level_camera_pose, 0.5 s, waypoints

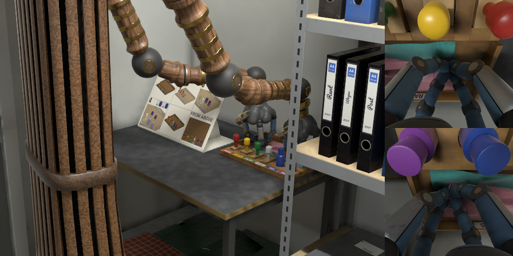R 417 810 1972, 14 98 13, 3 -13 99, 0, tips 0 -8 181, 15 -1 178, 1 11 180, -12 -2 181. L 280 808 2123, 14 98 13, -99 14 5, 0, tips 0 9 179, 10 1 175, 0 -9 175, -12 -2 180. Base. Camera 841, 0 33 94, 100 -1 0
R604703743514598513503487599000t500500500i500500500m500500500r500500500 L570702781514598513401514505000t500500500i500500500m500500500r500500500 B500500500

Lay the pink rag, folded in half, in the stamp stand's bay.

R606703745514598513503487599000t500527482i468501478m500464474r537501473 L572703782514598513401513505000t500477485i476500484m501525482r534502476
